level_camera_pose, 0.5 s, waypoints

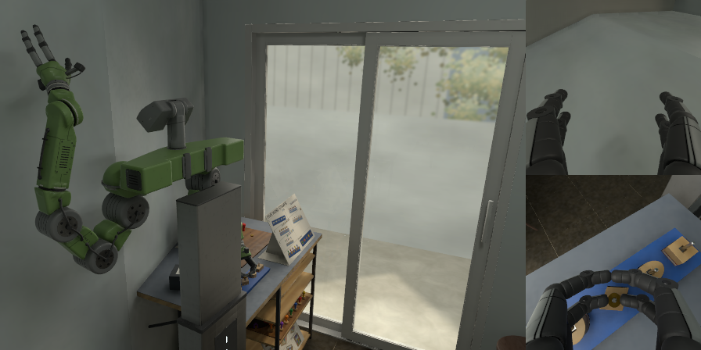R -59 1041 1776, 29 83 -48, -86 0 -52, 0, tips 18 -9 130, 18 4 130, -18 16 130, -18 -15 130. L -641 -5 1282, -40 -68 61, 17 60 78, 126, tips 18 74 147, 18 -74 147, -18 -74 147, -18 74 147. Base. Camera 1099, 0 28 96, 100 -2 0
R485760694529583452414500448000t500500500i500500500m500500500r500500500 L340499570460432561517560578126t500500500i500500500m500500500r500500500 B500500500

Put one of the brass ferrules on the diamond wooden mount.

R485763694529583453414501448000t500501499i500497498m500498499r500502499 L340499570460432561518560578126
